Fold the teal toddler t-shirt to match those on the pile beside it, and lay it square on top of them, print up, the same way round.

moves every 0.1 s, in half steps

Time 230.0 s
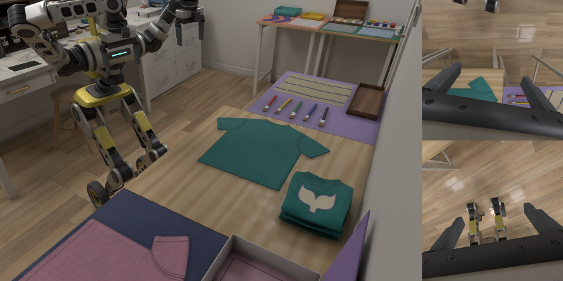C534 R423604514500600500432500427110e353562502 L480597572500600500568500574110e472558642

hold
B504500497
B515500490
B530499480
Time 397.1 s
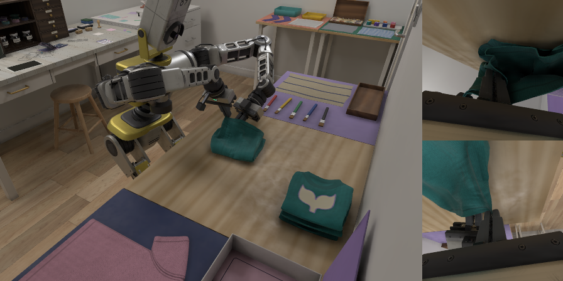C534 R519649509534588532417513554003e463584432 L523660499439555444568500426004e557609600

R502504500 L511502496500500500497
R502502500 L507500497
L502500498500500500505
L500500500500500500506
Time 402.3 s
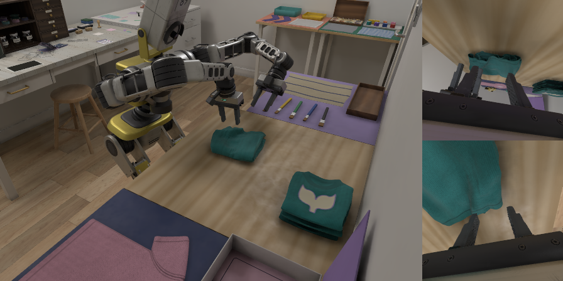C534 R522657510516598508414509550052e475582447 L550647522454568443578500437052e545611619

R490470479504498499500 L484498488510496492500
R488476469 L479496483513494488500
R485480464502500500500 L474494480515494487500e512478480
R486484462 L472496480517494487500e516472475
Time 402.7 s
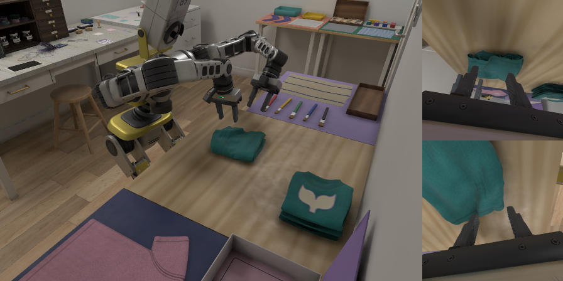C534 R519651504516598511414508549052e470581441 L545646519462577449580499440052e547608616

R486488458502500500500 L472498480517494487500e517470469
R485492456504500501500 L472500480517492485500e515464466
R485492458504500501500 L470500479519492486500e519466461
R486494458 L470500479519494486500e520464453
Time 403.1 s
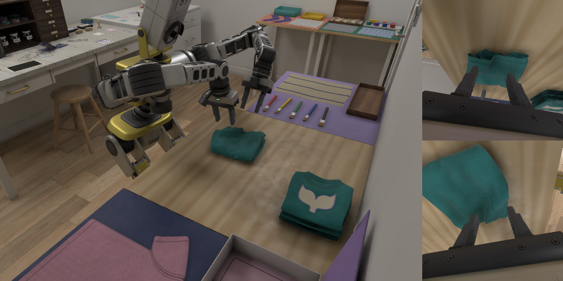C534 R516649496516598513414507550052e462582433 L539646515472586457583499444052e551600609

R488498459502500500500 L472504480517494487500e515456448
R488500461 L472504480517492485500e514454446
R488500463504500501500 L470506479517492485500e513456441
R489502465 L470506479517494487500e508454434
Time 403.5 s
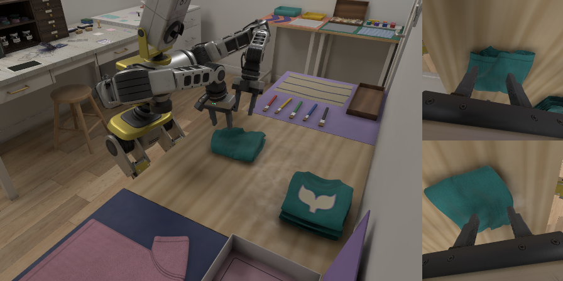C534 R513648486516598515413506550052e455584426 L532647510486594470586496449052e554591597

R491502467502500500500 L471506482517494489500e500448433
R492502472 L471506484514496491500e481426435
R494502478 L480504488512496490500e461406445
R497502487502500500500 L491502492508496493500e463430463
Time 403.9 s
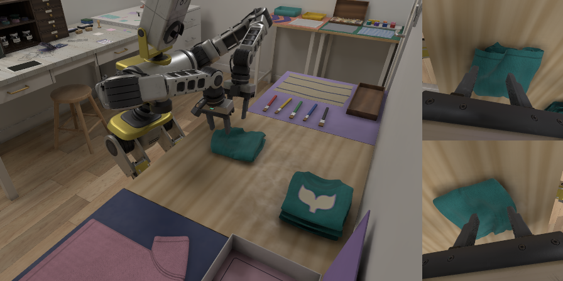C534 R511648480516597517413505550052e450585423 L526648506495598481587495451052e550575583

R497500493 L497502495505498497500e480468479
Le494490490
hold
hold
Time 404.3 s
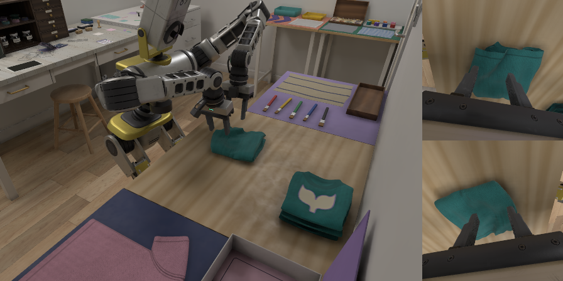C534 R511648479515597517413505550052e449586422 L526649505496598483588495452052e547570580

hold
R500504500498500500503 L498502500498500500507
R500508500498500498500 L496506499
R500514500498498498500 L494514501498502500500e497496495
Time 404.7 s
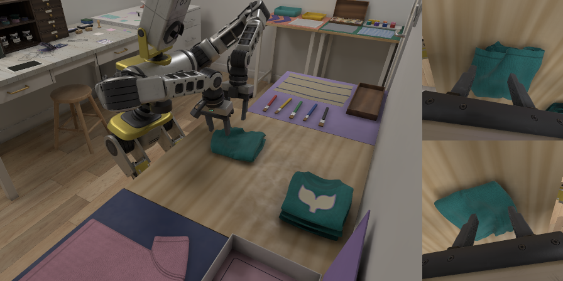C534 R511649479516597517413506550055e449586422 L525649505496598482588494452059e547570580

R500520502498498498500 L490520500496504501500e495492495
R500524502499498496500 L490522498494506501500e493490492
R500528502497498495500 L490526498494506501500e492490488
R500528502497500495500 L492528498496504501500e494492489
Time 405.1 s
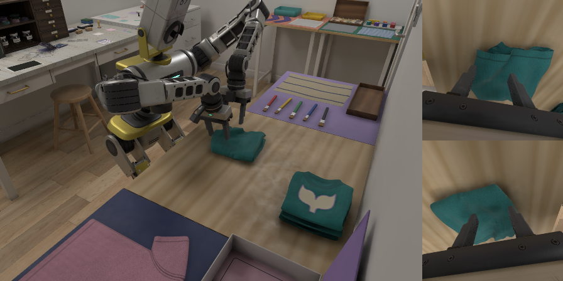C534 R511655479518597515413509548055e450588421 L523654505495597478586493449059e546568578

R500526502497500495500 L494526499494504501500e494492489
R500528502497498497500 L494526499494506501500e496492489
R500528502497498497500 L496526499494506501500e497494487
R502526502499498496500 L500526498496504501500e495494485
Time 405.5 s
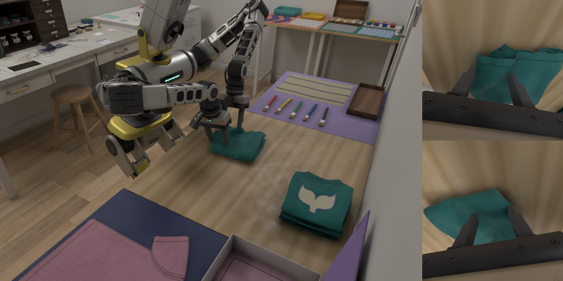C534 R511660480521597513413512547055e451589422 L522659505494597475584491447059e545567575

R500522502499498496500 L500524498496504501500e495494485
R500514502 L500516500e496496489
R500510502 L498510502498502500500e497496493
Le499498496
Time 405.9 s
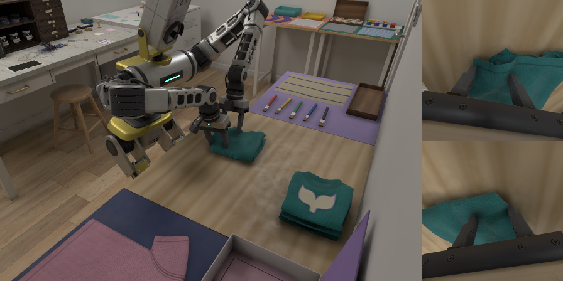C534 R511664480523597513413515546055e452591421 L522664504493596472583490445059e544566573

hold
hold
hold
R500502498 L500502498
R500504498 L500506498
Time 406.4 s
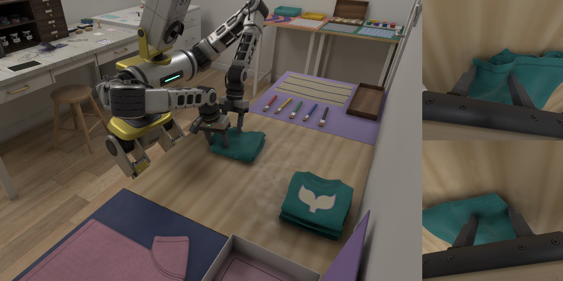C534 R511665480523597513413515546055e452591421 L522664504493596472583490445059e544566572

R502506500 L500510498
R502506500 L500510498
L500508498
R500500500
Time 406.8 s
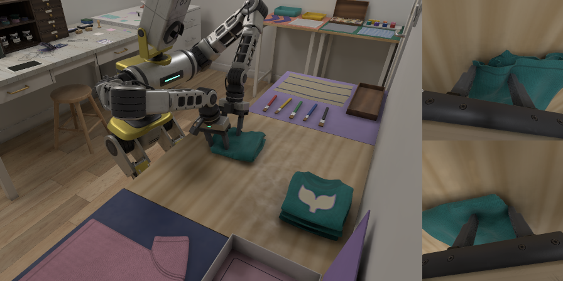C534 R511666480523597513413514546055e453591421 L522666504493596472583490445059e543564569

R500500500 L500504500
R500502500 L500504500500500502500
hold
hold
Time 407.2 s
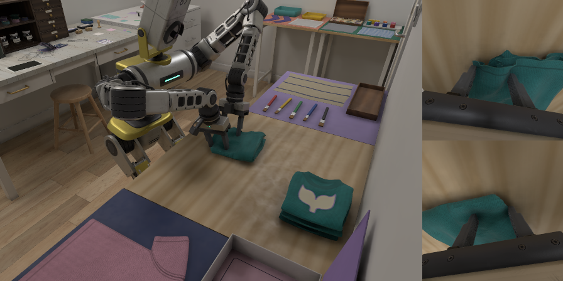C534 R511666480523597513413515546055e453592421 L522666504492596472583491444059e543564569

R500502500
hold
R502502500
R502502500 L500504500
hold
R500502500
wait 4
R502502500
hold
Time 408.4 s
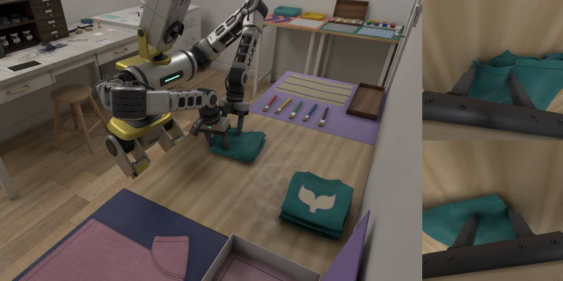C534 R511666480523597513413515546055e453592421 L522666504492596472583491444059e543564569

hold
R500504500
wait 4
R500502500498500500497 L502504498500500500497
hold
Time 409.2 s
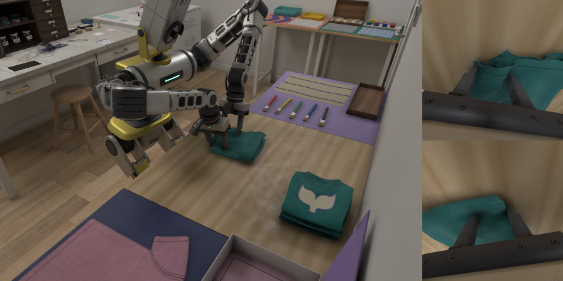C534 R511666480523597512413515546052e453592422 L522666504492596472583491444056e543564569

R502504500500500500497 L502504500500500500497
L500504500
R500504500500500500497 L500504500500500498497
hold
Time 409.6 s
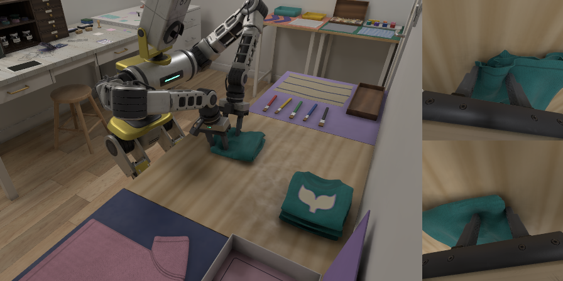C534 R511667480523597512413515546047e453592422 L522667504492596472583491444050e543564569

R500504500500500500497 L502504500500500500497
hold
R500504500502500500497 L500504500500500500497
hold
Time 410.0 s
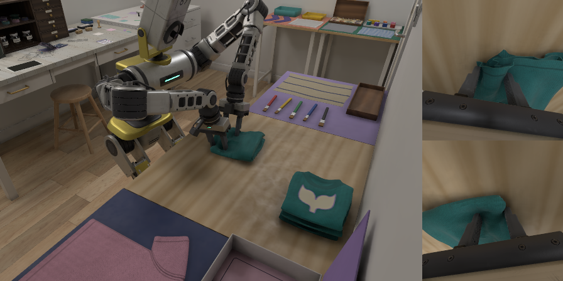C534 R511667480524596512413515546042e453592422 L522667504492596472583491444045e543564569

R500504500500500500497 L500506500500500500497
hold
R500506502500500502497 L502504500500500500497
hold
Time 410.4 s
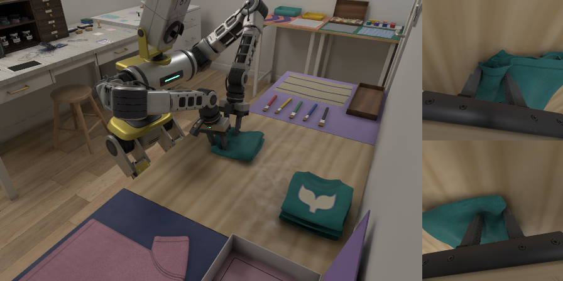C534 R511667480524596512413516546037e453592422 L522667504492596472583491444040e543565569

R498504500500500502497 L500504500500500500497
hold
R498506502502500500497 L500504500500500500497
hold
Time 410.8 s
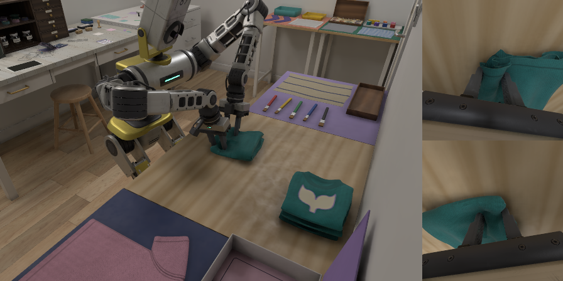C534 R511667480524596512413516546033e453592422 L522667503492596472583491444035e543565569

R498506500500500502497 L500504502500500500497
R500506500500500502500
R500506500502500502497 L500506502502500500497
hold
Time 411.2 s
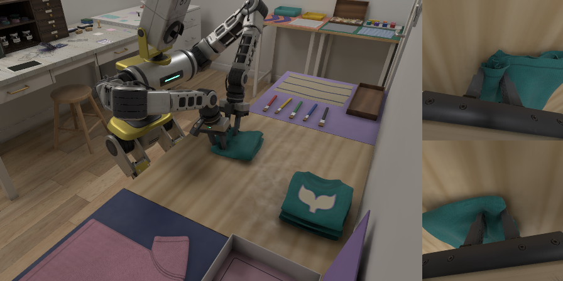C534 R512667480524596512413516546029e453592422 L522667503492596472582490444030e543564569

R498506502500500502497 L500504502500500500497
hold
R498506502502500502497 L500506502502500500497
hold
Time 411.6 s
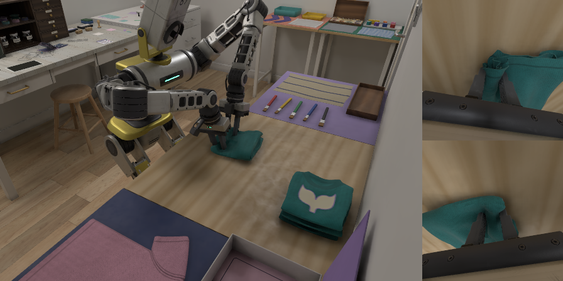C534 R512667480524596512413516546026e454592422 L522667503492596472582490444026e543564568

R498508500502500500497 L500506502502500500497
hold
R496506501500500502497 L500504502500498500497
hold
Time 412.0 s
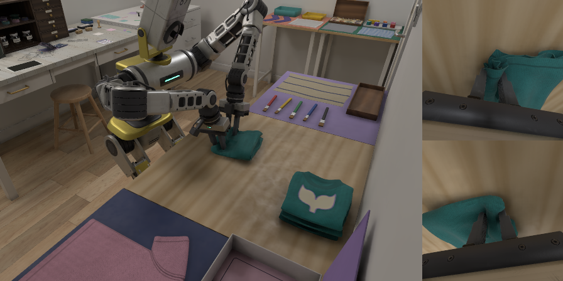C534 R512667480524596512413516546023e453592422 L522667503493595471583489445022e542564568

R498508502502500502497 L498506502502500502497
R498506500
R498506500500500502497 L500506502502500500497
hold
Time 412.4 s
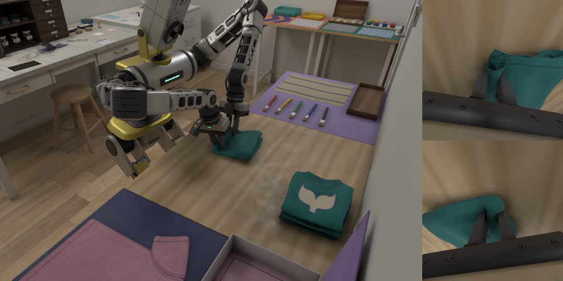C534 R512667480524596512413516546020e453592422 L522667503493596471583490445018e542564568

R498508502502500502497 L498506502502500502497
R498506502
R498506500502500502497 L497506503502500500497
hold
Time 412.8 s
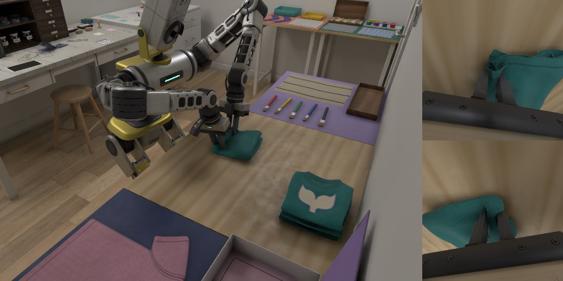C534 R512666480524596512413516546018e453592421 L522667503493596472583490445016e542564568

R496506501500500502497 L498506502502500502497
L500506502
R498508500500500502497 L499506504502500500497
R498506500
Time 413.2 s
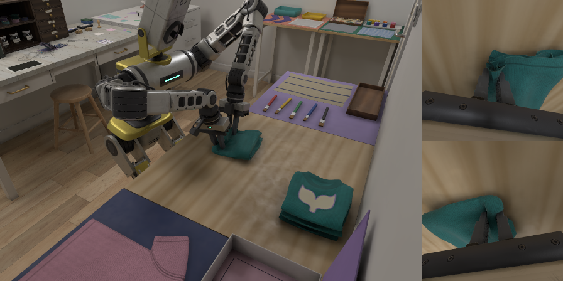C534 R512667480524596512413516546016e453592422 L522667503493596472583490445014e543564568

R498506500502500502497 L498508502502500502497
hold
R498506500500500502497 L497506503502500500497
hold
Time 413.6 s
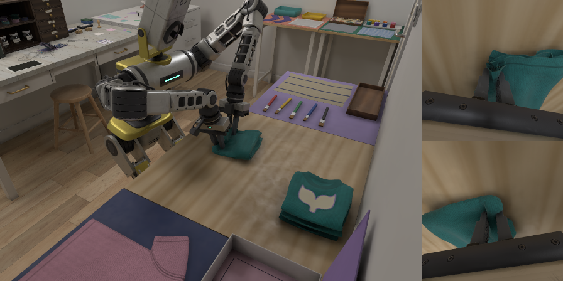C534 R512666480524596512413516546014e453592422 L522667503493596472583490445013e542564568

R498506502500500502497 L497506503502500502497
hold
R498506500502500502497 L500506502502500500497
L500506502502500500500
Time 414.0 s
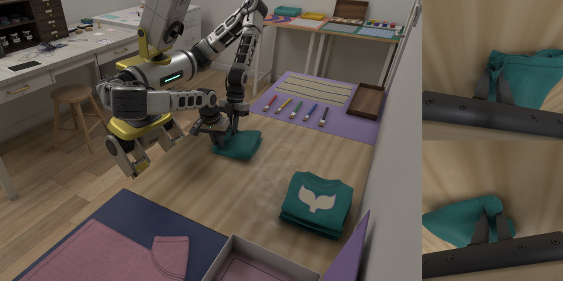C534 R512666480524596512413516546014e453592422 L522667503493596472582490444013e543564568

R498506500502500502497
R498506502500500502500 L497506503502500502497
R498506500500500502497
hold
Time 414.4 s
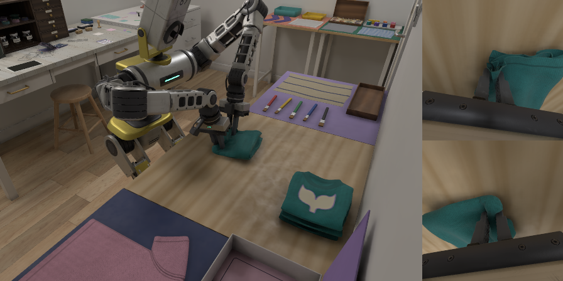C534 R512666480524596512413516546013e453592422 L522667503492596472583490444012e543564568

R498506500502500502497
hold
hold
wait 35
R498502502500500502496 L500504502502500500497
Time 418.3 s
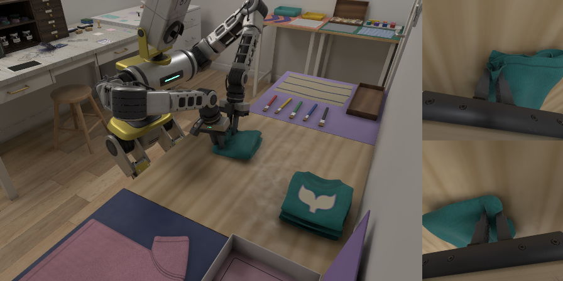C534 R512666480523596512413515546013e453592421 L522667503492596472583490444012e543564568

R498496502502500502500 L499498504502498500497
R500484500503500505505 L500488502503498503497
R504472499505500507505 L500476500505500505497
R506466499506498510505 L504468499505500505497
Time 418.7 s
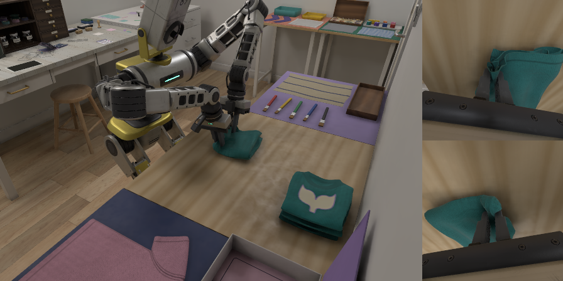C534 R512662480519597515412510546010e453591421 L523663503490596474583494445010e543565571

R507462497506498510500 L506466499505500505500
R509464496506498510505 L509468498507500508500
R513466497506498510500 L511468496507498508500
R515466495506500510500 L513470495505498505500
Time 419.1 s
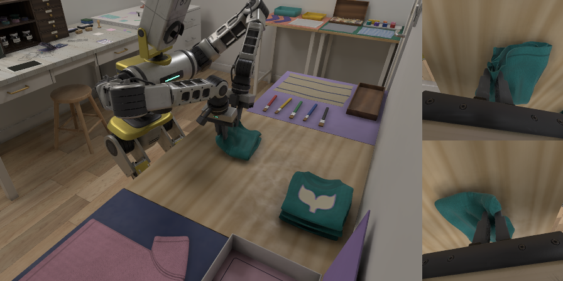C534 R514655480513597519411503545010e453591422 L524656503486597478584499445010e545567576

R517466496507500508500 L515470495505500505500
R518470494505498507500 L517472496505500505500
R518474494505498507500 L517476496505498505500
R513480497503500505500 L511484496
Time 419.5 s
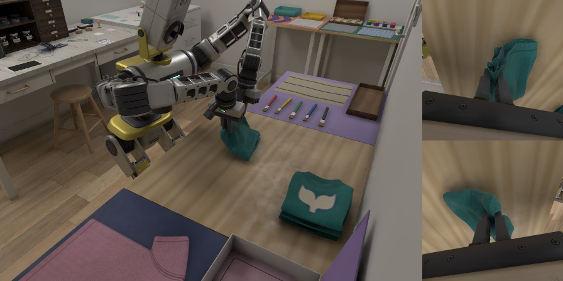C534 R518647478507597524411495544010e455590423 L528649502482597482584505446010e546568578

R507490497501500504500 L507490497502500500500
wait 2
R500500500
L500500500
hold
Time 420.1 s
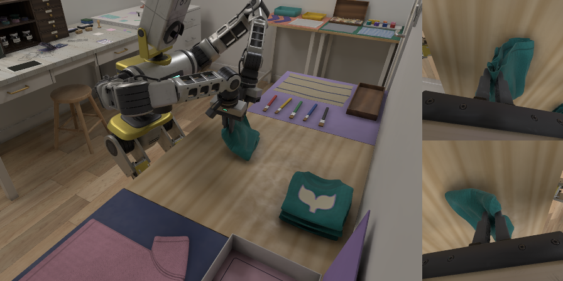C534 R519646478505597524411494544010e456590424 L529649502483597482584505446010e546568578

R504496499502500500500 L505494497502500502500
R509494496 L509488496
R513488495503500503500 L515482495501502504500
R518480494503498503500 L520478494503502505500
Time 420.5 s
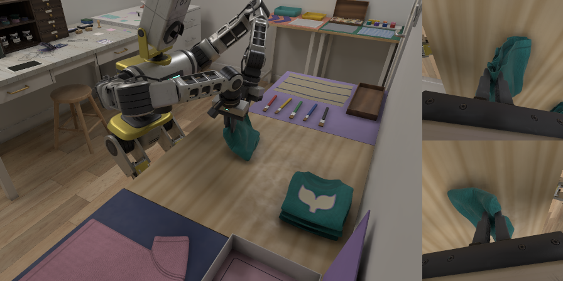C534 R520646477505597525411493544010e457590425 L530647501481597483584507446010e546569578

R529474490503498505500 L529474490505500507500
R536470485505498507500 L536470485505500507500
R541472482504498509500 L543470483505502507500
R545476481502500509500 L545474481505502507500
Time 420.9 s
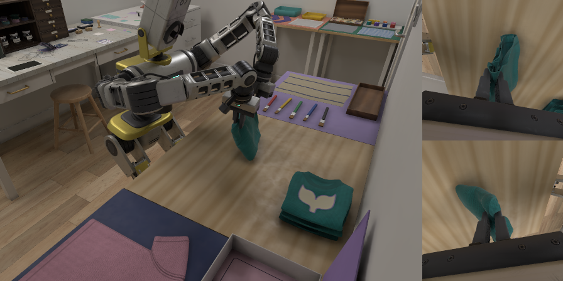C534 R528639474499596529410486542010e463590429 L538640498475596487582513445010e548571575

R547484479505498507500 L547480479504502509500e518524475
R549490480505498507500 L549488480504500509500e520530472
R552494478 L552494478e515522470
R550498478 L552498478
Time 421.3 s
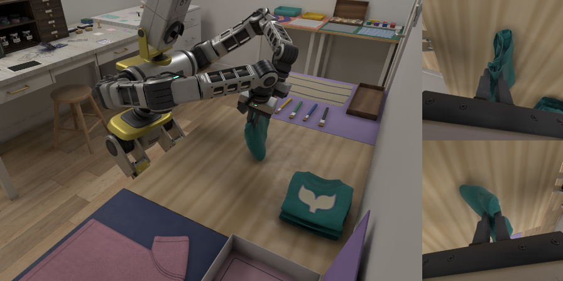C534 R539636470493595531411480541010e472592437 L549636493470595489581520445010e551576569

R550504476 L552504478500498498497
R550510478498502498500 L552510478499498496505
R549514480494504490500 L551514480496496491500
R545518479491506486500 L547516481492496488500
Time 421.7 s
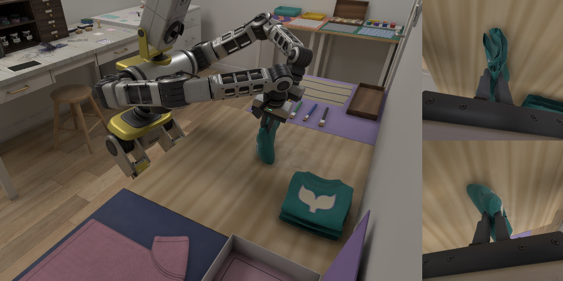C534 R550638465497595530411484543010e480595445 L561638488473596488583516446010e553579563

R539518482493504486500 L538518484492496488500
R530516486494504490500 L532518486496496489500e509518498
R520512492495502493500 L520514492498496491500e510518500
R511508496 L511508496497498495500
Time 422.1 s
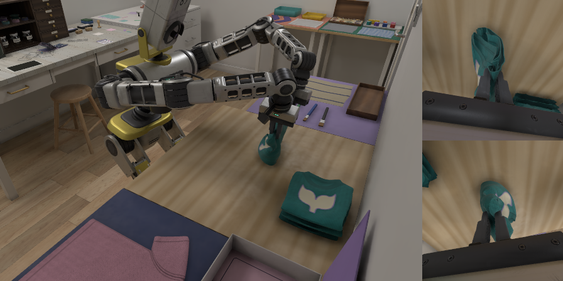C534 R556641462504597525411492545010e482597448 L567642485480597484585508448010e555582562

R505504497498502498500
L500500498
R500498500500500500500
L500500500
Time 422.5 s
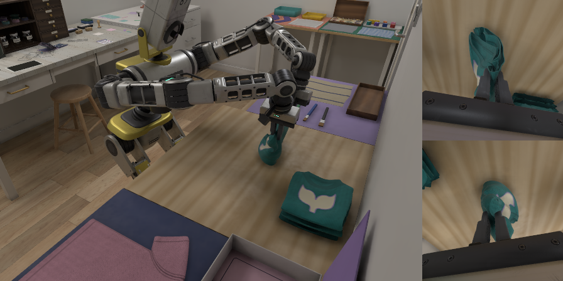C534 R557642461506597524411494546010e482597448 L568642485482597483585507448010e555582563

hold
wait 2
R498500498 L498500498 B500500501
R497500495 L499500496 B500500503
R495500493500502500500 L497500493500502500500 B500500506
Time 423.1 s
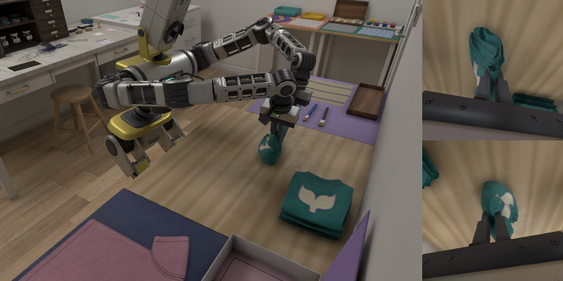C534 R557642462506597525411494545010e482597448 L568642485482597483585507449010e555582563

R495500493 L496500491 B500500510
R494500490500504500500 L496500489500502500500 B500500513
R491500486500504500500 L495500487500504500500 B500500516
R488500479500504500500 L492500480500506500500 B500500518
